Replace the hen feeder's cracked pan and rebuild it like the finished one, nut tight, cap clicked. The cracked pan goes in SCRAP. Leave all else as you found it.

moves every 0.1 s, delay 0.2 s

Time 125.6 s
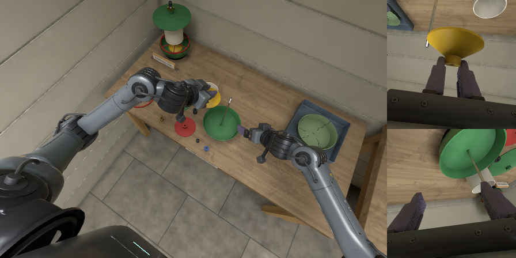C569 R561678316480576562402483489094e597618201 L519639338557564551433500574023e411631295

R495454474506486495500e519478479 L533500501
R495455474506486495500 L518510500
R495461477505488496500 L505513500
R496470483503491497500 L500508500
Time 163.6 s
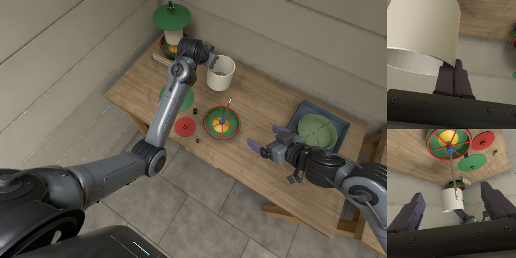C569 R558644296468571563411500455094e611602185 L521646382542575551423500564006e464638276

L512460472500505499500
L511473461500505499500
L508487453500504500500
L506497450500504500500
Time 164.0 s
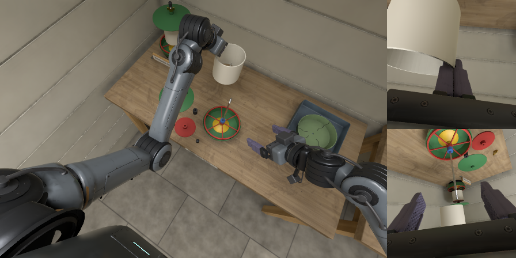C569 R558644296468571563411500455094e611602185 L527625374546574548428500569006e468634279

L505504451500504500500
L504512465
L502519483499502500500
L501515495
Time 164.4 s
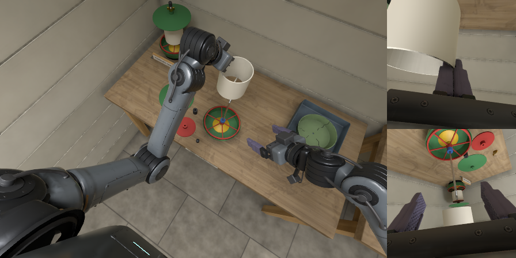C569 R558644296468571563411500455094e611602185 L529622353549574546432499573006e465640270

L501506499500500499500
L500501500
hold
hold
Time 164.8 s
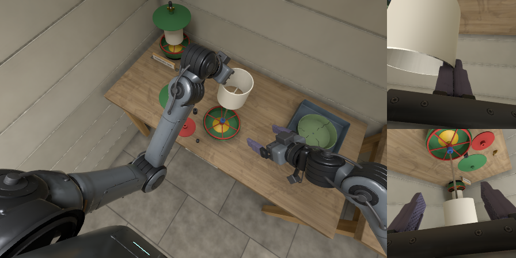C569 R558644296468571563411500455094e611602185 L530627348550574545433500574006e463643265

hold
L501501500
L502503501
L501508501
L500511500
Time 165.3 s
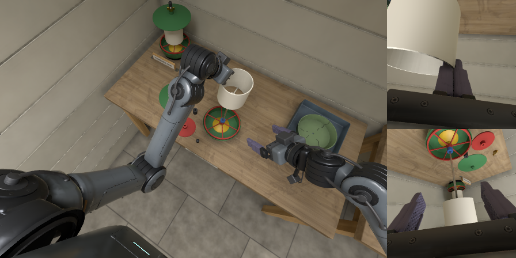C569 R558644296468571563411500455094e611602185 L530628348550574545433500574006e463643265

L500508499
hold
L500500500
hold
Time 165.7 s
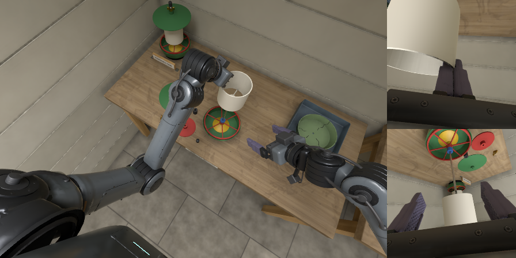C569 R558644296468571563411500455094e611602185 L530631348550574545433500574006e462644263

L500501500
L500506500
L500512500
L499513500
